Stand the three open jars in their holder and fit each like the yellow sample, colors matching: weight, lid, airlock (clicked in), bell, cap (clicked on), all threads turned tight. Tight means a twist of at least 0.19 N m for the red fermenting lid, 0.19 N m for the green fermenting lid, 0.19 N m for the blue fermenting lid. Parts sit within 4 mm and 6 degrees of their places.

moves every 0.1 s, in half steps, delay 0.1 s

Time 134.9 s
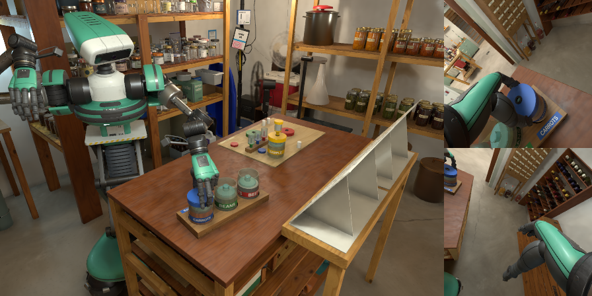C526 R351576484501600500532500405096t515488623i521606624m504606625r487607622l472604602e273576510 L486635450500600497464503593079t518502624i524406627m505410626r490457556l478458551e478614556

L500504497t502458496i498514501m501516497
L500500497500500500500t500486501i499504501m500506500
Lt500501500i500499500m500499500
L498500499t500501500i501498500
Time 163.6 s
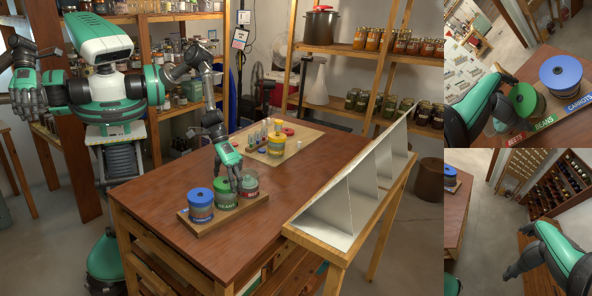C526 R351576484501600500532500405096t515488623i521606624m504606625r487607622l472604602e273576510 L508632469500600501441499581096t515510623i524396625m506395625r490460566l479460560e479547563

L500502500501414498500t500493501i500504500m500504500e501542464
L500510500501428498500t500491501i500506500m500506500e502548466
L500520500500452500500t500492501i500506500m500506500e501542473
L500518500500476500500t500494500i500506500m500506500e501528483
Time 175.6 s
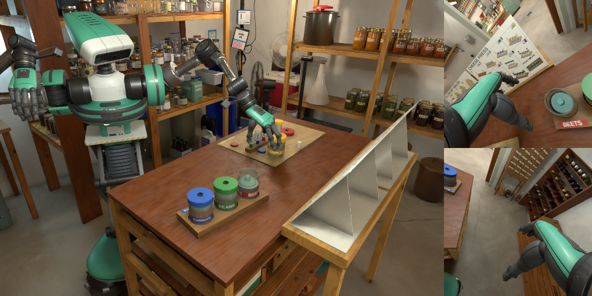C526 R351576484501600500532500405096t515488623i521606624m504606625r487607622l472604602e273576510 L540608496510599506419505559096t515510624i524398626m506396625r490460566l479461560e488545587

L579462618501470498500e493480556
L577466627500470500500e492486561
L575468633500468500500e492492563
L571472640499468502500e493496566
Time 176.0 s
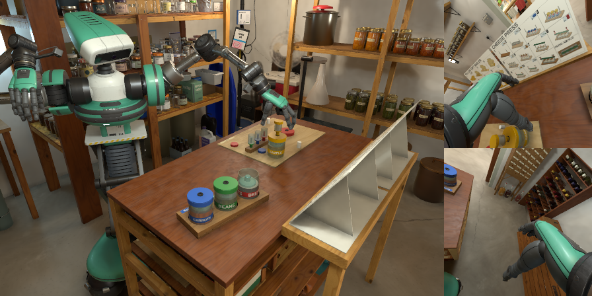C526 R351576484501600500532500405096t515488623i521606624m504606625r487607622l472604602e273576510 L559599525509599508407505537096t515510624i524398626m506396625r490460566l479461560e487542600

L569476644496470502500e491500568
L568480645493470499500
L565482648494472498500
L562490648493474497500e493524566
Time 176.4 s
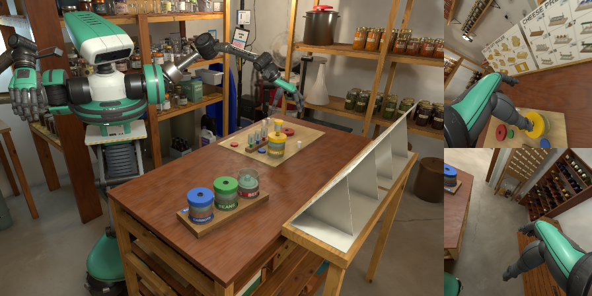C526 R351576484501600500532500405096t515488623i521606624m504606625r487607622l472604602e273576510 L574595557506600504401505515096t515510624i524398626m506396625r490460566l479461560e485542615

L559498646493476497500e495532563
L555508642494478495500e497536557
L548518637494478495500e498540553
L542530632495480496500e498544547
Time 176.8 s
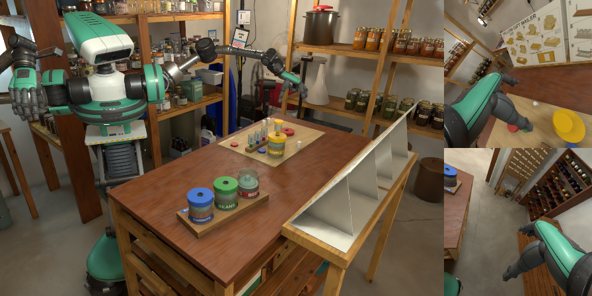C526 R351576484501600500532500405096t515488623i521606624m504606625r487607622l472604602e273576510 L584595584508600500400508500096t515510624i524398626m506396625r490460566l479461560e483549629

L536540624496482499500e498546540
L527550612497482500500e501550534
L521556602499484502500e503550528
L516564588499488502500e501550524
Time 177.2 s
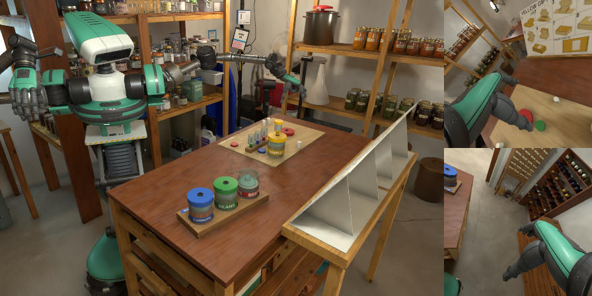C526 R351576484501600500532500405096t515488623i521606624m504606625r487607622l472604602e273576510 L592606614508600496402507484096t515510624i524398626m506396625r490460566l479461560e483559639

L512566577499490502500e502548520
L508568563500492503500e503548513
L506568553502492504500e505546507
L503566541502494504500e505544504
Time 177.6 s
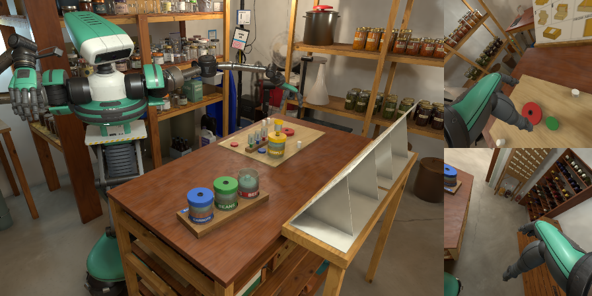C526 R351576484501600500532500405096t515488623i521606624m504606625r487607622l472604602e273576510 L594622630506600496403505477096t515510624i524398626m506396625r490460566l479461560e484570643

L502560532502496504500e504538501
L501558527e506536499
L500552518503498503500e505532497
L500546513e507528495
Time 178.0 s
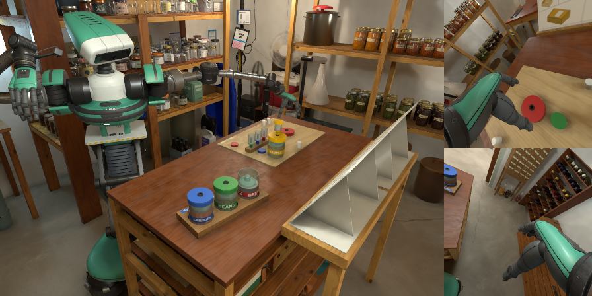C526 R352576484501600500532500405096t515488623i521606624m504606625r487607622l472604602e273576510 L595635636503600497403503475096t515510624i524398626m506396625r490460566l479461560e485579643

L501540508502500504500e508522491
L501536506e506522492
L500530503503500503500e506518492
L500524503e505516494
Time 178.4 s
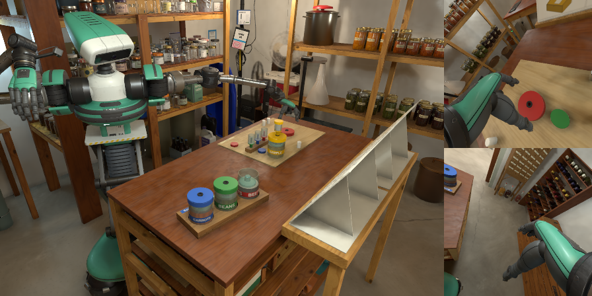C526 R352576484501600500532500405096t515488623i521606624m504606625r487607622l472604602e273576510 L595644638501600498403501475096t515510624i524398626m506396625r490460566l479461560e486585642

L502518501502502501500e502512494
L500514500e503510497
L500508500
L500504500
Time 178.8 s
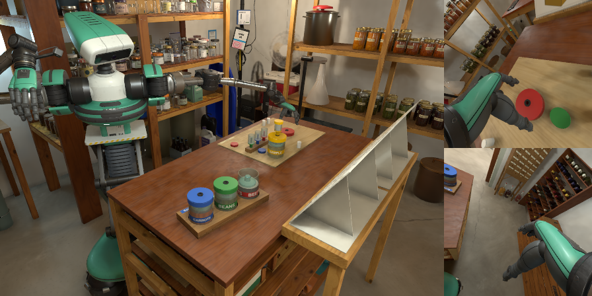C526 R351576484501600500532500405096t515488623i521606624m504606625r487607622l472604602e273576510 L595648638500600500403500475096t515510624i524398626m506396625r490460566l479461560e487588641

hold
hold
L498500499
L498510499
L497520497
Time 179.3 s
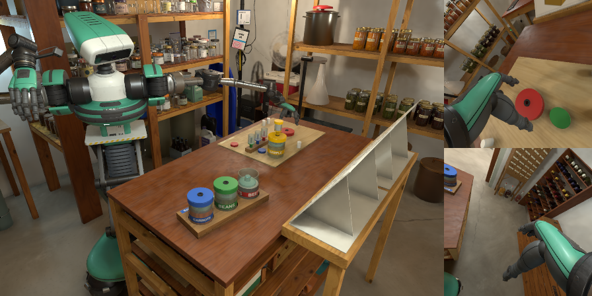C526 R351576484501600500532500405096t515488623i521606624m504606625r487607622l472604602e273576510 L595648638500600500403500475096t515510624i524398626m506396625r490460566l479461560e487588640

R500500500 L498520499
L500516500
L500522500
L498530499t500495501i500501500m500502500
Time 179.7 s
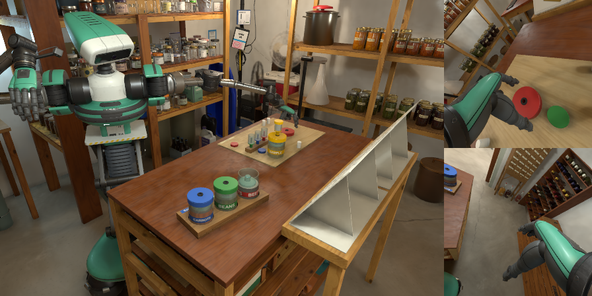C526 R352576484501600500532500405096t515488623i521606624m504606625r487607622l472604602e273576510 L594652638500600500403500475096t515510624i524398626m506396625r490460566l479461560e487589640

L500528500t500493501i500503500m500505500
L502520501i500502500
Lt500496500i500499499m500505500
Lt500501500i500493498m500505500
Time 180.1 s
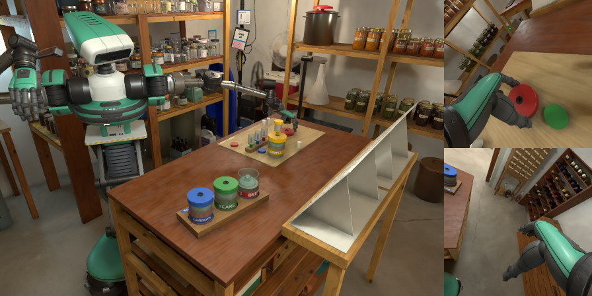C526 R352576484501600500532500405096t515488623i521606624m504606625r487607622l472604602e273576510 L595658637500600500403500475087t515504625i523404627m506400625r490460566l479461560e488590638

Lm500505500
L499500502m500505500
Li501496499m500505500
Lm500505500
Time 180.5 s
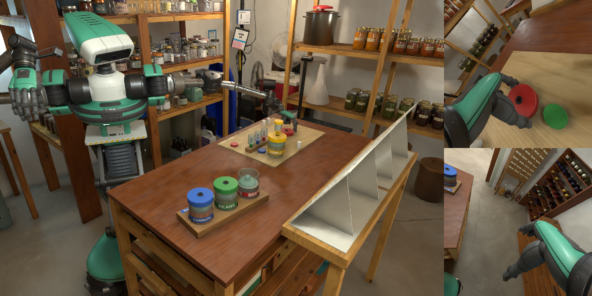C526 R351576484501600500532500405096t515488623i521606624m504606625r487607622l472604602e273576510 L595658637500600500403500475087t515505625i523400626m506405625r490460566l479461560e488590638

Lt500492501i500501500
Lt501470501i499513503m500512499r500500497l500500498
Lt502452497i499522504m500521497
Lt502449494i499523503m500527495r500500497l501500497
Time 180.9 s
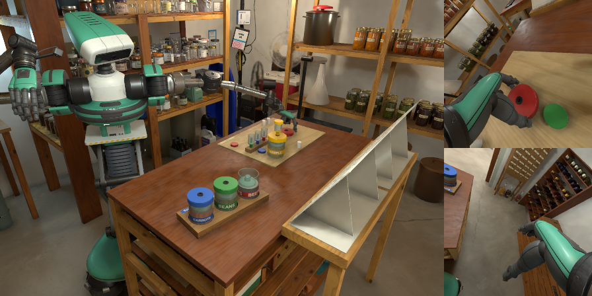C526 R351576484501600500532500405096t515488623i521606624m504606625r487607622l472604602e273576510 L594659638500600500403500475082t516501625i523401626m506407625r490460566l479461559e488590639

Lt501451492i499521501m500530494r500500497l501499497
Lr500500497
Li498520501r500500497l500500498
Lr500500497l500500498
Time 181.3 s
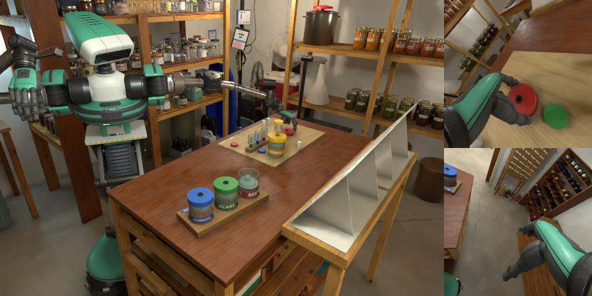C526 R351576484501600500532500405096t515488623i521606624m504606625r487607622l472604602e273576510 L594658638500600500403500475078t516498626i524405627m506406625r490460562l479461556e488590639

hold
L500496500r500499497l500499498
L500480497
L499464492
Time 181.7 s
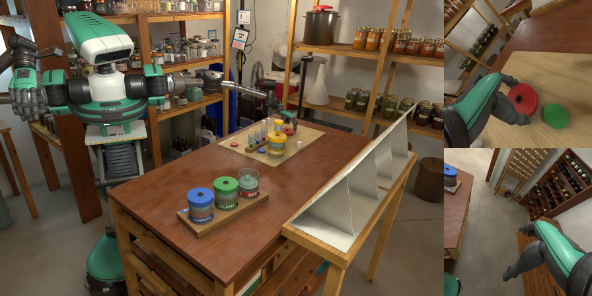C526 R352576484501600500532500405096t515488623i521606624m504606625r487607622l472604602e273576510 L595658638500600500403500475078t516498626i524405627m506406625r490460559l479460553e488590639

L494450472502498501500r500499499l500499499
L491438451
L487432433500496500500
L485432423r499499499l500499499
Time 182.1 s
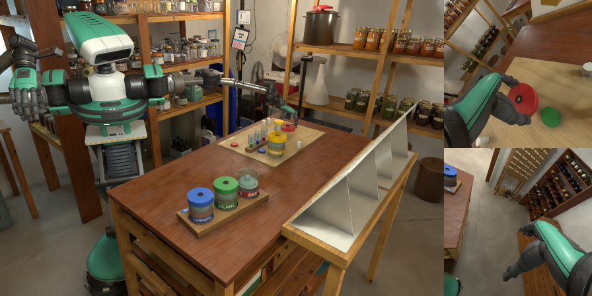C526 R352576484501600500532500405096t515488623i521606624m504606625r487607622l472604602e273576510 L594648632500600500403500474078t516498626i524405627m506406625r490458557l478459552e487587641

L485434421500496500500
L483434419500494500500e505496491
L482434421
L482432421499496502500
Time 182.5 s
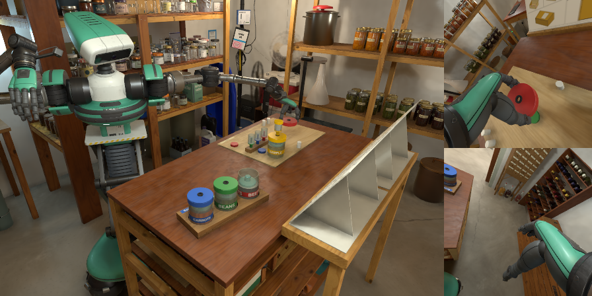C526 R351576484501600500532500405096t515488623i521606624m504606625r487607622l472604602e273576510 L590633615501600500404501471078t516498626i524405627m506406625r490458556l478458551e487584641

L479432421499496502500
L479432421500496500500
L476434421502496501500
L475438420502494501500
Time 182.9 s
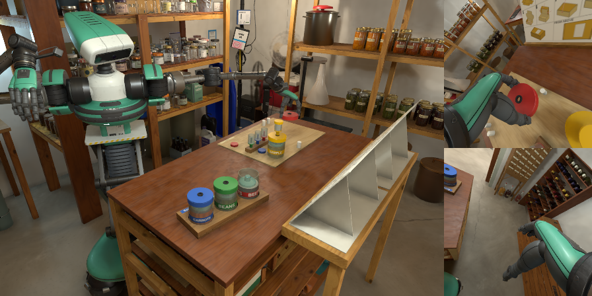C526 R352576484501600500532500405096t515488623i521606624m504606625r487607622l472604602e273576510 L586618598501600500405500468078t516498626i524405627m506406625r490458556l478458551e490582635

L473450416500494500500t500452493r500499500
L469468411499496502500
L466486405499496502500
L463496403500494500500
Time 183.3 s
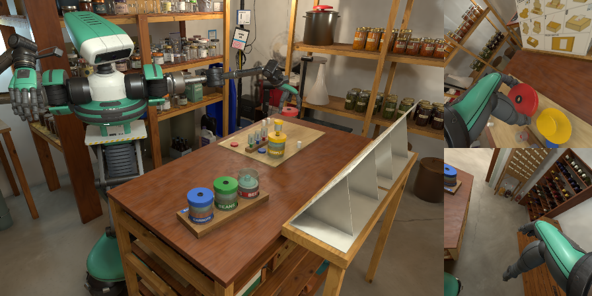C526 R351576484501600500532500405096t515488623i521606624m504606625r487607622l472604602e273576510 L581608582500600500407500464078t515498626i524405627m506406625r490457556l478458551e495581626

L460500403500494500500
L457502403500494500500
L456508405500494500500
L456514405499494502500
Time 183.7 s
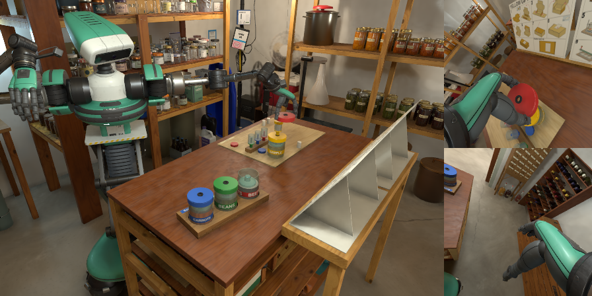C526 R352576484501600500532500405096t515488623i521606624m504606625r487607622l472604602e273576510 L572606558500600500409500460078t515498626i524405627m506406625r490457556l478458551e498581614

L453518408500494503500
L451518408502494501500
L448518409500494500500e500500433
L448518409499494502500e495500434
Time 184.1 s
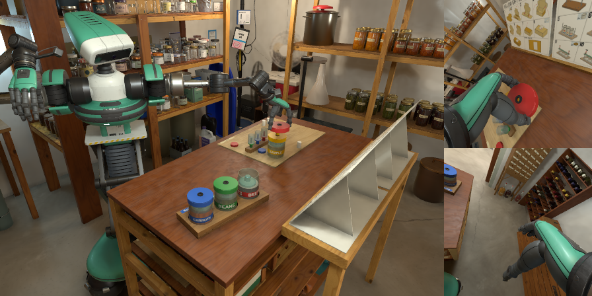C526 R352576484501600500532500405096t515488623i521606624m504606625r487607622l472604602e273576510 L561610537500600500411500455078t515498626i524405627m506406625r490457556l478458551e500583599

L445516412499494502500e491502431
L444520413500494500500e487504430
L444518413500494500500e482502426
L443518415500494500500
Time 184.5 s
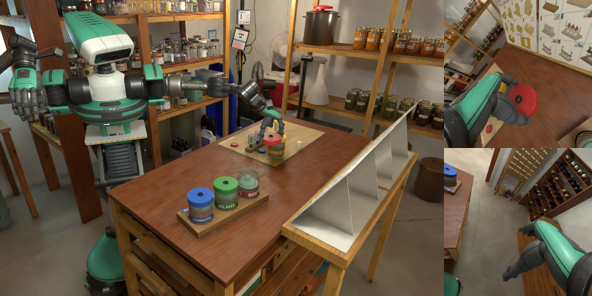C526 R352576484501600500532500405096t515488623i521606624m504606625r487607622l472604602e273576510 L550614517500600500413500451078t515498626i524405627m506406625r490457556l478458551e498583584

L440518415500496500500
L439518417500496500500
L439520422500494500500
L441522429499494502500
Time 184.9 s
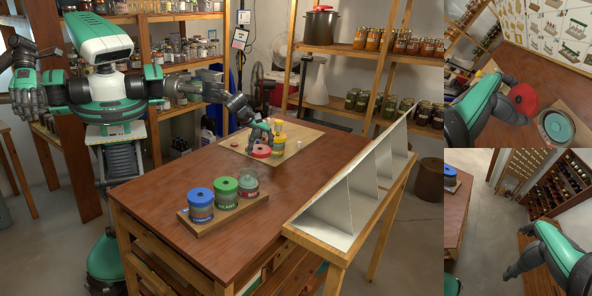C526 R352576484501600500532500405096t515488623i521606624m504606625r487607622l472604602e273576510 L537618499500600500415500448078t515498626i524405627m506406625r490457556l478458551e492584567

L456522449
L474520469498498499500
L490512487
L497504497t502452493m500530495
